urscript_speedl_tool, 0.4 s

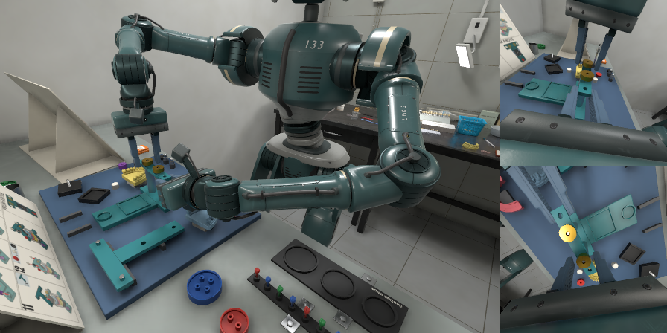R -246 279 564, 0 100 0, -84 0 -55, 36. L -182 303 502, -69 27 67, 69 0 72, 22. Base. Camera 1249, 1 46 89, 100 -3 0

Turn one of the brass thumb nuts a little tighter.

speedl(in_tool([0.006, -0.001, -0.047, 0.00, 0.00, -0.31]), a=5) # right
rq_move(170) # right
speedl(in_tool([0.000, 0.000, 0.000, 0.00, 0.00, 0.00]), a=5) # left
rq_move(255) # left
set_base([0.000, 0.000, 0.000])
